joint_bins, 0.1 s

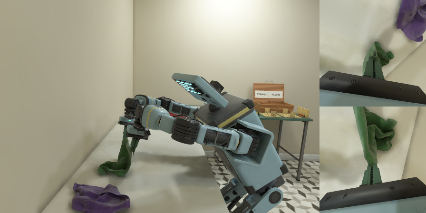R joints 134 30 -90 78 -82 81 -55, 640 -141 149, 19 20 -96, 95 22 24, 3. L joints 140 21 -96 88 -87 80 -11, 596 56 150, 27 -9 -96, 94 22 25, 3. Torso joints 314. Base. Camera 599 1206 597, -12 -98 -19, -99 12 3

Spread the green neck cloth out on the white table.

133 130 130 132 123 126 133 2 133 126 130 125 125 130 123 2 128 128 128 128
